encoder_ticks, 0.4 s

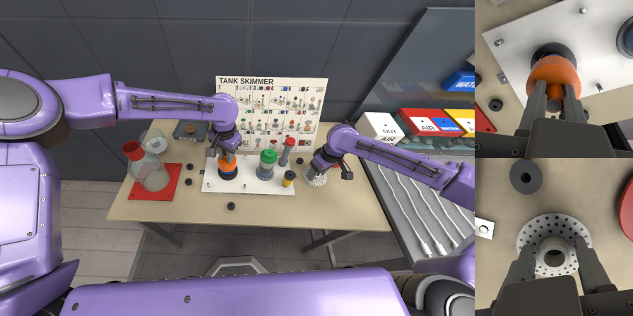R joints 90 73 76 111 -68 -91 42, 454 -334 799, 0 0 -100, 41 -91 0, 50. L joints 122 12 55 93 -35 -76 50, 485 16 895, 0 -1 -100, -57 -82 1, 21. Torso joints 680. Base. Head -3 54. Camera 123 -4 1386, 59 -3 -81, -5 -100 0
3073,2879,2907,3314,1270,1011,2521,50,3432,2184,2672,3105,1647,1182,2614,21,680,0,0,2048,2015,2663

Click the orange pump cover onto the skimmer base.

3073,2879,2907,3315,1270,1011,2521,50,3404,2173,2651,3104,1611,1225,2607,0,680,0,0,2048,2015,2662
